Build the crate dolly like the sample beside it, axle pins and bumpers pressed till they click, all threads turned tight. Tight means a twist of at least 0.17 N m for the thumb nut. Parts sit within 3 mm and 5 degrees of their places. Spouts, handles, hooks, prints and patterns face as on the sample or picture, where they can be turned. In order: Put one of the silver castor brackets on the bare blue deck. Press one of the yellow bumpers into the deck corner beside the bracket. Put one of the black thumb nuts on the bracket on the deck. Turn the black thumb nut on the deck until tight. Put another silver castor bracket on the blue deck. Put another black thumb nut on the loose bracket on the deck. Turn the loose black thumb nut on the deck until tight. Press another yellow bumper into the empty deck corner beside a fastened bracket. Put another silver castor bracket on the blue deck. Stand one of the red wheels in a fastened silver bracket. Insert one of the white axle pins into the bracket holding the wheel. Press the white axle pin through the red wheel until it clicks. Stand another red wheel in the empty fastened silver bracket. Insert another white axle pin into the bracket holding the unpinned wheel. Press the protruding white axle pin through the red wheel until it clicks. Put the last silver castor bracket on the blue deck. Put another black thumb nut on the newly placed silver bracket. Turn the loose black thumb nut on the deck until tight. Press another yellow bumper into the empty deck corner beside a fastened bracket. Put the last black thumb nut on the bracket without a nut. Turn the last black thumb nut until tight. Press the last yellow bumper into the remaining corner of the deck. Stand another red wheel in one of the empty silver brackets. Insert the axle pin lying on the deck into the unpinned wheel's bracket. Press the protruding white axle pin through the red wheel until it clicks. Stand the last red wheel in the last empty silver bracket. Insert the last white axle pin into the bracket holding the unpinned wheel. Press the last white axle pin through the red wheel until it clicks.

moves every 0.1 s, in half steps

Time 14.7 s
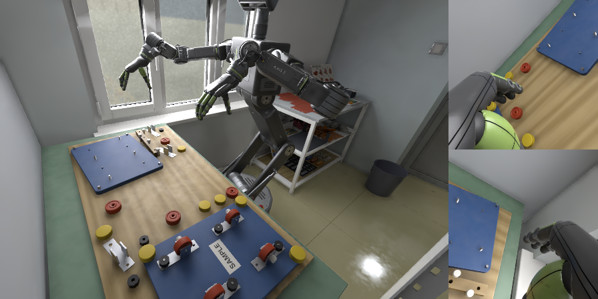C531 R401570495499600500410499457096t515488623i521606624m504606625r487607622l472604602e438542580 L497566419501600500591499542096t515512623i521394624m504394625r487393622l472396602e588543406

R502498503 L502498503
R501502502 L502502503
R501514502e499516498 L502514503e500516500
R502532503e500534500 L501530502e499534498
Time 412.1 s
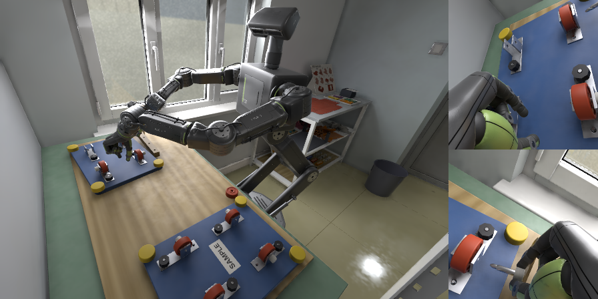C531 R399624479480596481430499571005t515533624i516560625m507545563r490542556l478542551e451564541 L409619418501600499593499463014t515474624i515433625m506456574r491460566l479461559e504574391

L498498504
hold
hold
L503498498
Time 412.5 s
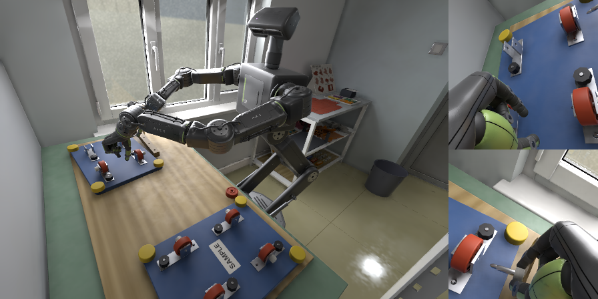C531 R399624479480596481430499571005t515533624i516560625m507545563r490542556l478542551e451564541 L408619418500600499593499462014t515474624i515433625m506456574r491460566l479461559e504574392

hold
L503498498
L504498495
hold
hold
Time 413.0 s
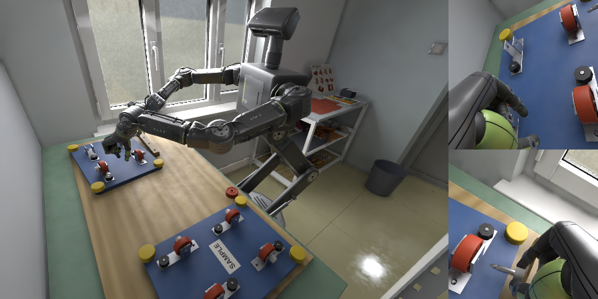C531 R399624479480596481430499571005t515533624i516560625m507545563r490542556l478542551e451564541 L408619418500600499593499462014t515474624i515433625m506456574r491460566l479461559e504574392

hold
R502498499495502503500 L504508500
R502498496491504508500 L506522501
R500500496488504512500t502510498i501491498r500501500 L506536501e502510503
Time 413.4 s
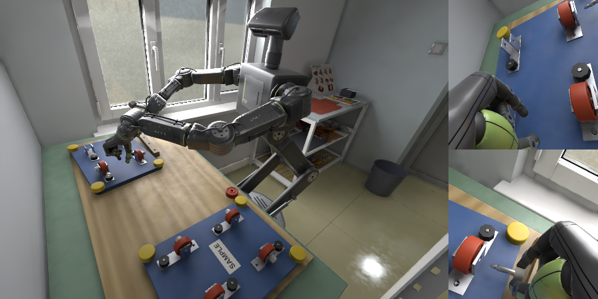C531 R399624478476594477431500572005t515533624i516560625m507545563r490542556l478542551e451565542 L409623418500600499593499462014t515474624i515433625m506456574r491460566l479461559e504576392

R499500494487504513500 L503542501
R499502494488504512500 L502538499
R497500495492504510500 L504532502
R496498493 L503526501
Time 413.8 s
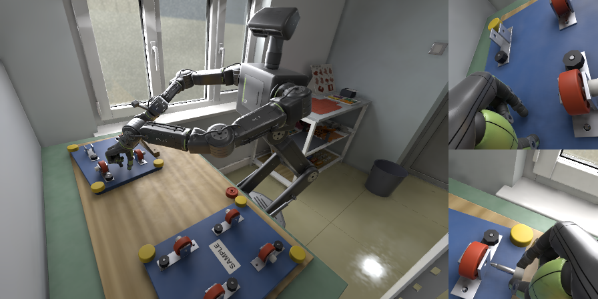C531 R398625477468590471433500574004t516534624i515561625m507545563r490543556l478542551e452567544 L409631418500600499593499463014t515474624i515433625m506456574r491460566l479461559e505579393

R495498491498500501500 L503520501
R494498490 L504518500t500499500
R492500491 L503522498
R492500491 L503524498t501498500
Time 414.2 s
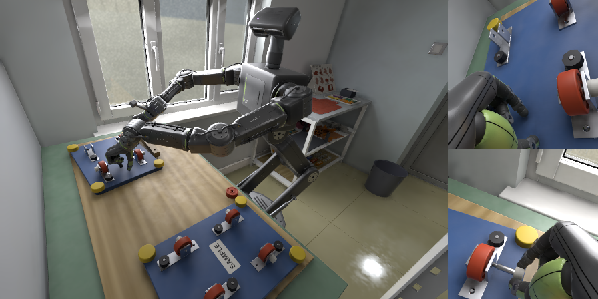C531 R396625475468590470433501574004t516534624i515561625m507545563r490543556l478542551e452568542 L409631419500600499593500462016t514475624i515433625m506456574r491460566l479461559e504579394

R492500491
R493498493 Lt501497500i500499501
R495498496
Lt501496500
